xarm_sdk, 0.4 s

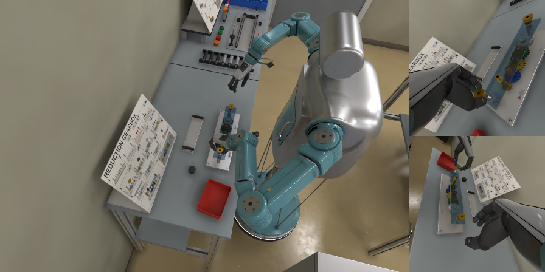R 352 -209 179, 0 0 -100, 64 77 0, 40, tips 15 19 124, 21 74 126, 5 74 125. L 368 139 128, 0 0 -100, -90 43 0, 20, tips 15 -30 124, 21 -65 125, 4 -65 125. Base. Camera 342 798 1180, 9 -56 -82, -97 -23 5
right.set_servo_cartesian([351.7, -208.8, 178.7, 179.8, 0.2, 140.2])
right.set_gripper_position(350)
right.move_thumb(14.6, 19.5, 124.5)
right.move_index(21.3, 74.3, 125.7)
right.move_middle(4.5, 73.9, 125.2)
left.set_servo_cartesian([368.4, 139.3, 128.0, -179.8, 0.2, -115.2])
left.set_gripper_position(178)
left.move_thumb(15.2, -30.1, 124.0)
left.move_index(21.3, -64.9, 124.8)
left.move_middle(4.0, -65.3, 125.0)
base.move(0.0, 0.0, 0.0)

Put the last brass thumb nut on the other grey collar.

right.set_servo_cartesian([351.6, -208.3, 178.6, 179.8, 0.2, 140.2])
right.move_thumb(14.6, 19.6, 124.5)
left.set_servo_cartesian([366.1, 135.1, 122.4, -180.2, 0.0, -114.9])
left.set_gripper_position(45)
left.move_thumb(16.0, -39.0, 121.9)
left.move_index(20.9, -60.3, 123.8)
left.move_middle(4.1, -62.1, 124.0)
